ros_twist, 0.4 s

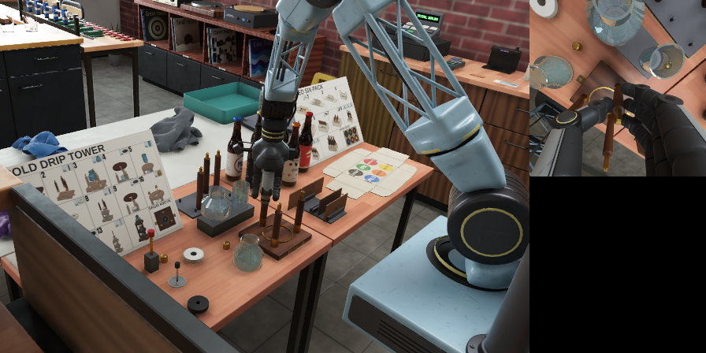R 639 -77 122, 0 0 -100, 67 -75 0, 15, tips 0 -19 175, 30 12 176, 0 19 179, -30 11 176. Base. Camera -95 791 772, 58 -67 -46, -72 -69 10

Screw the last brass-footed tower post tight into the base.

twist: {linear: {x: 0.001, y: 0.000, z: 0.000}, angular: {x: 0.00, y: 0.00, z: -1.81}}
gripper: {position: 0.000}
thumb: {thumb_x: 0.000, thumb_y: 0.045, thumb_z: -0.025}
index: {index_x: 0.000, index_y: -0.025, index_z: -0.011}
middle: {middle_x: 0.000, middle_y: -0.023, middle_z: -0.012}
ring: {ring_x: 0.000, ring_y: -0.022, ring_z: -0.010}
cmd_vel: {linear: {x: 0.000, y: 0.000}, angular: {z: 0.000}}
